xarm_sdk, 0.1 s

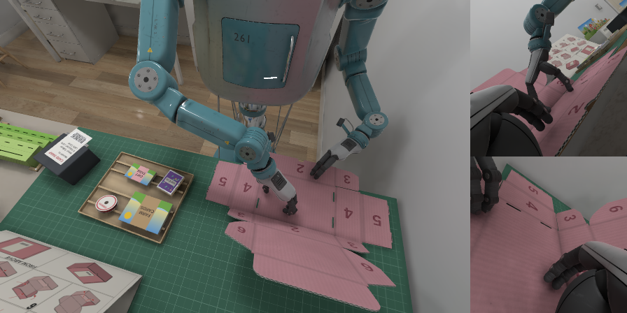R 447 122 17, 1 1 -100, 56 83 1, 63, tips 15 8 124, 21 86 125, 4 86 125. L 321 257 2, 43 -38 -82, -62 54 -57, 70, tips 15 -4 124, 21 -89 125, 4 -90 126. Base. Camera 688 27 630, -51 -7 -86, -16 99 1
right.set_servo_cartesian([447.3, 121.8, 17.2, 179.2, 0.0, 146.1])
right.set_gripper_position(561)
right.move_thumb(14.6, 7.6, 123.9)
right.move_index(20.7, 85.7, 125.4)
right.move_middle(4.1, 86.3, 125.1)
left.set_servo_cartesian([320.6, 257.0, 1.7, -145.0, -0.1, -131.1])
left.set_gripper_position(623)
left.move_thumb(15.5, -4.2, 124.2)
left.move_index(21.2, -89.5, 125.4)
left.move_middle(4.4, -89.7, 125.6)
base.move(0.0, 0.0, 0.0)

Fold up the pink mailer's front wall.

right.set_servo_cartesian([447.9, 121.1, 1.2, 179.0, 0.0, 145.9])
right.set_gripper_position(563)
right.move_thumb(14.7, 7.4, 123.9)
right.move_index(20.6, 85.9, 125.4)
right.move_middle(4.1, 86.0, 125.1)
left.set_servo_cartesian([331.3, 250.2, 1.7, -145.1, -0.1, -131.0])
left.set_gripper_position(620)
left.move_thumb(15.4, -5.0, 124.4)
left.move_index(21.2, -90.0, 125.5)
left.move_middle(4.4, -89.5, 125.6)
base.move(-0.1, 0.0, 0.0)
